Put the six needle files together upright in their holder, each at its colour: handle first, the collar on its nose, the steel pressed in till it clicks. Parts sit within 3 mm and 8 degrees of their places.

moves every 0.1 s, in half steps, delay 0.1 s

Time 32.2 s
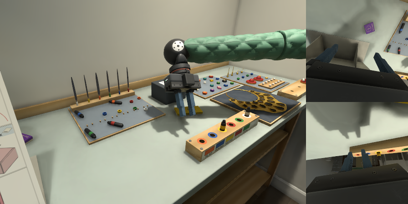C527 R527574367511579439590518540026e647522395 L396534331500600500581500559110e389495206

R396498523530496525500e422492511
R397500524532496524500
R396500523531496522500
R393500525532496521500
R393502525533496523500
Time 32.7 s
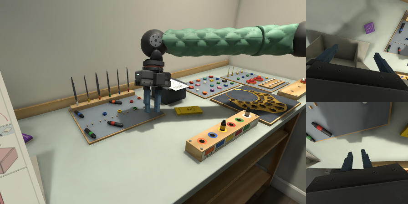C527 R498575374495593464583524550026e628520397 L396534331500600500581500559110e389495206

R394502524533494523500e416492499
R394500524534494520500e413494496
R399500523536496519500e414496493
R400504522536496519500
R401502524534494517500
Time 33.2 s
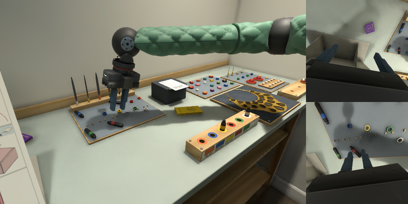C527 R469576380478597493576522561026e607518397 L395534331500600500581500559110e389495206

R404502524536494516500
R410502522536496516500e420496484
R415504519538496515500
R424506517538496515500
R443508516536496513500
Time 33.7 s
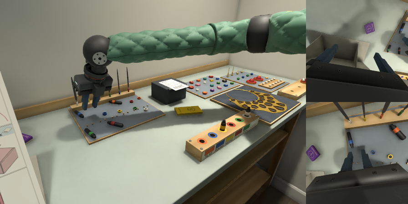C527 R443577386464591522570511570026e588516394 L395534331500600500581500559110e389495206

R463508514533496511500
R484506509519498506500
R497500502
hold
hold
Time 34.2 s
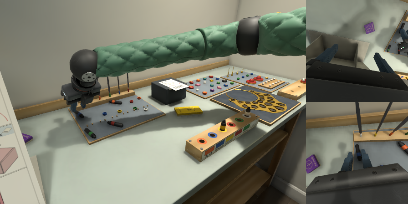C527 R433579389457581540568500573026e580517392 L396534331500600500581500559110e389495206

R504512499
R506526498501498502500
R507530500e494518495
R506522501e488514494
R504512499
